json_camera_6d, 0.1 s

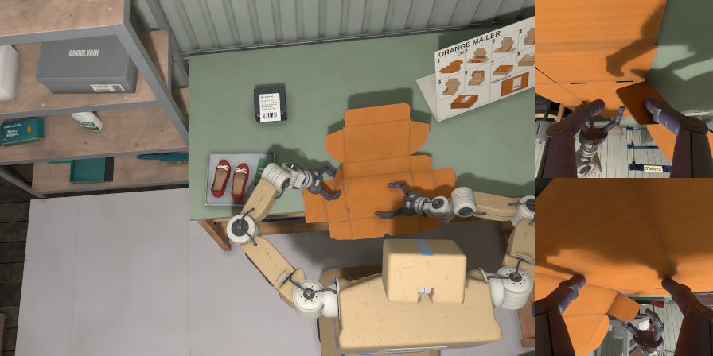R 425 77 1865, -60 -10 79, -46 85 -24, 100, tips 0 -58 146, 0 58 147. L 245 26 1853, 76 14 63, -10 -94 32, 51, tips 0 35 147, 0 -33 147. Base. Camera 2620, -9 -32 -94
{"right": {"position": [0.425, 0.077, 1.865], "rotation": [0.649, 0.511, 0.563, -0.462, 0.853, -0.243], "gripper": 0.100, "thumb": [0.000, -0.058, 0.146], "index": [0.000, 0.058, 0.147]}, "left": {"position": [0.245, 0.026, 1.853], "rotation": [-0.641, 0.306, 0.704, -0.096, -0.942, 0.322], "gripper": 0.051, "thumb": [0.000, 0.035, 0.147], "index": [0.000, -0.033, 0.147]}, "base": [0.000, 0.000, 0.000]}

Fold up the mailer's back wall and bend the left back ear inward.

{"right": {"position": [0.427, 0.082, 1.876], "rotation": [0.658, 0.521, 0.543, -0.459, 0.850, -0.259], "gripper": 0.102, "thumb": [0.000, -0.059, 0.147], "index": [0.000, 0.060, 0.146]}, "left": {"position": [0.278, 0.031, 1.840], "rotation": [-0.638, 0.306, 0.707, -0.091, -0.941, 0.325], "gripper": 0.050, "thumb": [0.000, 0.033, 0.146], "index": [0.000, -0.033, 0.147]}, "base": [0.000, 0.000, 0.000]}
